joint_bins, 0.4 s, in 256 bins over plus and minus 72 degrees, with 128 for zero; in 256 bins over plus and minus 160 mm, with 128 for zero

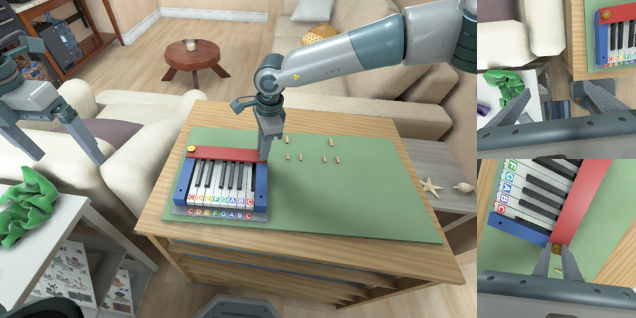R joints 106 15 -118 99 -77 64 152, 580 -26 81, 0 0 -100, 96 27 0, 23. L joints 116 78 -97 133 -74 100 -125, 395 400 236, 0 0 -100, 0 -100 0, 128. Torso joints 666. Base. Camera 131 9 586, 64 6 -77, 9 -100 0

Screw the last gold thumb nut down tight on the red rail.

128 128 128 129 127 128 127 76 128 128 128 128 128 128 128 255 128 128 128 128
